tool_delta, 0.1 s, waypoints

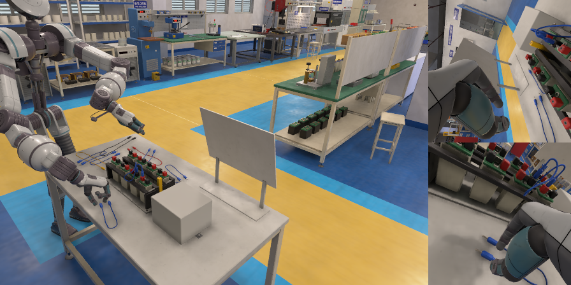R -507 875 1131, 3 100 1, 88 -3 48, 10, tips 21 36 154, 23 79 155, 9 54 92. L -368 643 1422, 50 78 37, -74 17 65, 9, tips 22 -37 153, 23 -78 155, 9 -54 93. Base. Camera 920, 1 44 90, 100 -3 0

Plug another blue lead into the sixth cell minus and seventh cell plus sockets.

R509498523499500500499t500500500i499500500m500500501 L500500501500500500501t500500500i500499500m500500500 B500500500
